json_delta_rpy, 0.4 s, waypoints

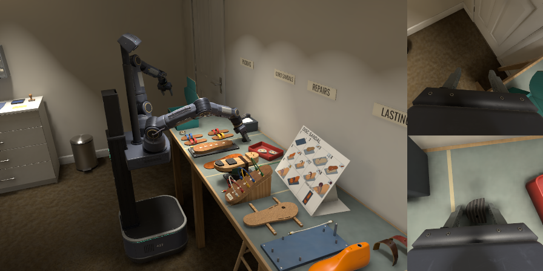R 682 -218 857, 45 -1 -89, -2 -100 0, 61. L 337 565 1020, 30 40 -87, 81 -59 0, 65. Base. Camera -237 -1995 1759, 30 87 -40, 94 -34 -4

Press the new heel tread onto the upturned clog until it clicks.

{"right": {"position": {"x": -0.1, "y": 0.2, "z": -0.6}, "grip": 0.32}, "left": {"position": {"x": -0.1, "y": 0.0, "z": 0.0}, "rotation": {"roll": -0.1, "pitch": 0.0, "yaw": 0.0}}}
